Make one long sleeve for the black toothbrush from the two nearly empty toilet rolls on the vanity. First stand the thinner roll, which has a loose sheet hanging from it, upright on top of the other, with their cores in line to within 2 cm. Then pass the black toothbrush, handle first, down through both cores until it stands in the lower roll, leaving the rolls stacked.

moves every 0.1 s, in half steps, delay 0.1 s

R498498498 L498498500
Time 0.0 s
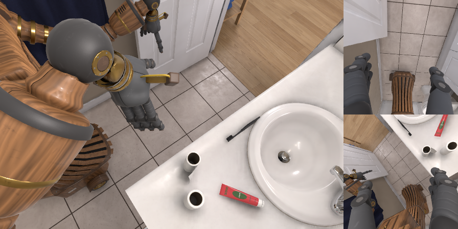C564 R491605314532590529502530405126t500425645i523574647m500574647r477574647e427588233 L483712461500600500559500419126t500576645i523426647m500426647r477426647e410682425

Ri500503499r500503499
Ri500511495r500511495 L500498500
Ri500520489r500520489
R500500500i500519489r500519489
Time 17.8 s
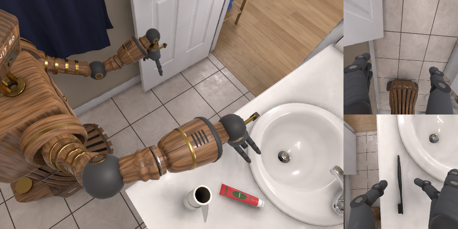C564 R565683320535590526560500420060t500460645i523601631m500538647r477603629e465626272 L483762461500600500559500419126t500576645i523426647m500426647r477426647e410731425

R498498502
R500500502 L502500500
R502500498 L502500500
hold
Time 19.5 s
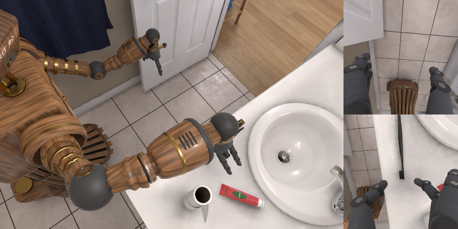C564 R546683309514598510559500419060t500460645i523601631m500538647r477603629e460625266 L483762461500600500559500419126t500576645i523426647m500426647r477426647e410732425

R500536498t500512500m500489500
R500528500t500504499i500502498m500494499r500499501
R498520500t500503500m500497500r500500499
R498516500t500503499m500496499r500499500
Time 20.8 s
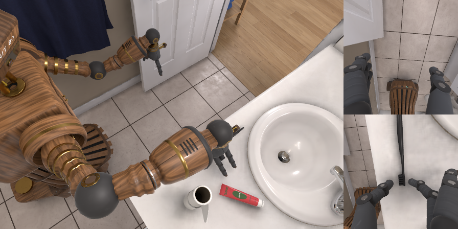C564 R546694309514598510559500420033t500474645i523598634m500525647r477600631e462630262 L483762461500600500559500419126t500576645i523426647m500426647r477426647e410732425

R500502500
R500504500i500504496
hold
hold
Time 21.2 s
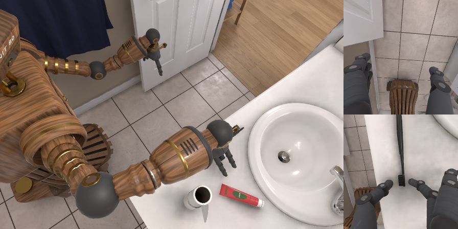C564 R546695309514598510559500419034t500473645i523597634m500525647r477600631e462630262 L483762461500600500559500419126t500576645i523426647m500426647r477426647e410732424

R500498502
Ri500504497 L498500502
hold
R498502500
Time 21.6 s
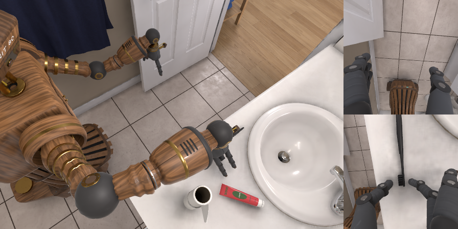C564 R546695309514598510559500420034t500473645i523597634m500525647r477600631e462630262 L483762461500600500559500419126t500576645i523426647m500426647r477426647e410732425

R500504500i500504496
R500502498
Ri500504497
Ri500502498
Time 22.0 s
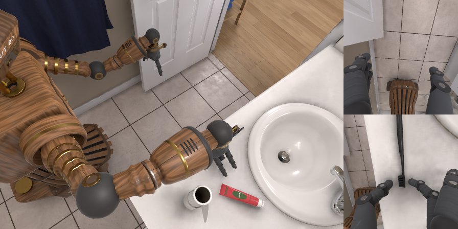C564 R546695309514598510559500420034t500473645i523599632m500525647r477600631e463630262 L483762461500600500559500419126t500576645i523426647m500426647r477426647e410732424

Ri500503497
hold
R500502498
R500504498
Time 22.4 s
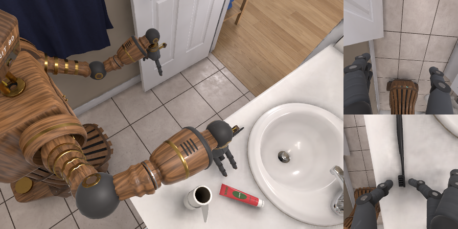C564 R546695309514598510559500420034t500473645i523602629m500525647r477600631e463631262 L483762461500600500559500419126t500576645i523426647m500426647r477426647e410732425

hold
hold
R498500500t500505500m500495500r500503498
R498498500
Rm500495500
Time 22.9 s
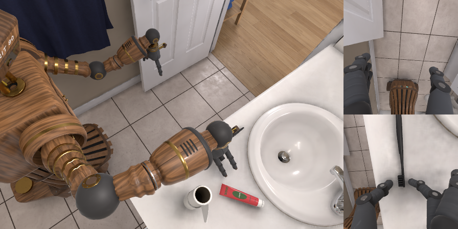C564 R546696309514598510559500419033t500474645i523603629m500524647r477601631e463631261 L483762461500600500559500419126t500576645i523426647m500426647r477426647e410732424

Rt500505500m500495500
Rt500504500m500495500 L500498500
Rt500504500m500495500
Rt500504500m500495500 L500500500
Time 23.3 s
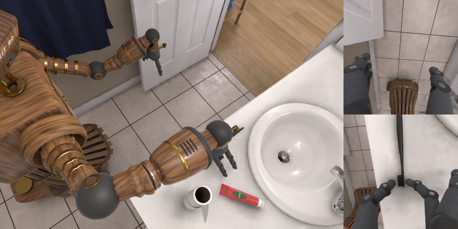C564 R545695309514598510560500420020t500480645i523603629m500518647r477602629e463631262 L482762461500600500559500420126t500576645i523426647m500426647r477426647e410732424

Rt500504500m500495500 L502500500
Rt500501500m500499500
R500496500t500505498i500498502m500490496r500498502
R500482500t500511495i500494505m500482491r500494505
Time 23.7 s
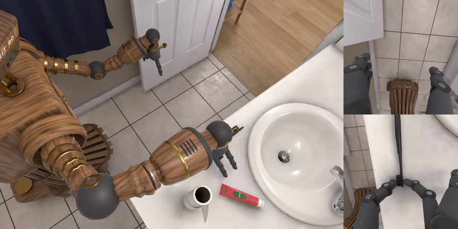C564 R546695309514598510559500419015t500482645i523603629m500515647r477603629e463631261 L483762461500600500559500419126t500576645i523426647m500426647r477426647e410731425

R498466500t500515493i500494505m500476488
R498456502i500494505m500478489r500494505
R498454502t500515494i500494505m500477489r500494505
R500462500i500493505r500493505
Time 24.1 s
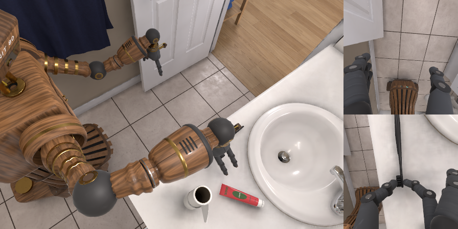C564 R546689309514598510559500419012t500484644i523597634m500513646r477597634e461628263 L483762461500600500559500419126t500576645i523426647m500426647r477426647e410732424

R500472500i500493505r500493505
R500484500i500493504r500494504
Ri500494504r500494504
Ri500495503
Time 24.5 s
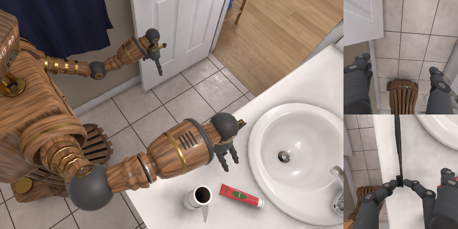C564 R546683309514598510559500419012t500484644i523589640m500513646r477589640e460625266 L483762461500600500559500419126t500576645i523426647m500426647r477426647e410732424

R500500498i500495503
R498498498i500498501
R496490499506508501500
R493480497512516502500i500499500r500501499
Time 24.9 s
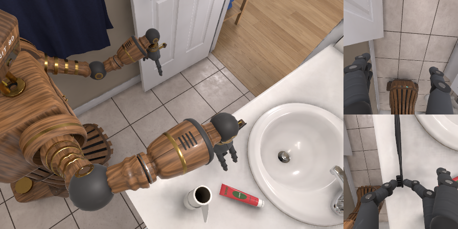C564 R546683309514598510559500420012t500484644i523583643m500513646r477585642e460625266 L483762461500600500559500419126t500576645i523426647m500426647r477426647e410732424

R491468495517522504500
R487460496521526503500i500498501r500499500 L500498500
R488456498523528503500i500497501r500498501
R490454498523530503500r500497502
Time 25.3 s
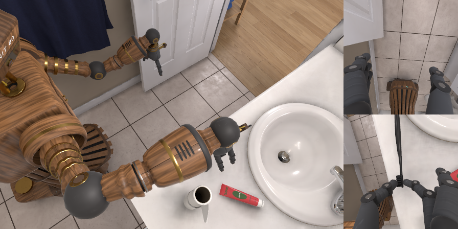C564 R544676309515597520546511412012t500484644i523582643m500513646r477585642e458626261 L483762461500600500559500419126t500576645i523426647m500426647r477426647e410732425

R491452495523530503500i500497501r500496502
R491452495523528505500r500498501
R493454495523528505500
R493454495523528503500r500499500
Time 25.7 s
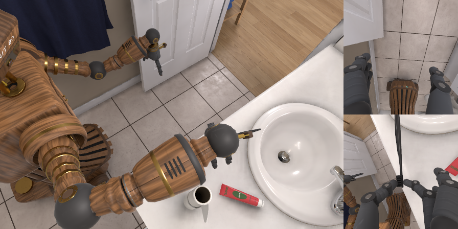C564 R542666308519592533524529407012t500484644i523578645m500513646r477581644e454628255 L483762461500600500559500419126t500576645i523426647m500426647r477426647e410731425

R493454495523528503500
R495454495523528505500
R497454494525528504500r500498501
R497454494525528504500
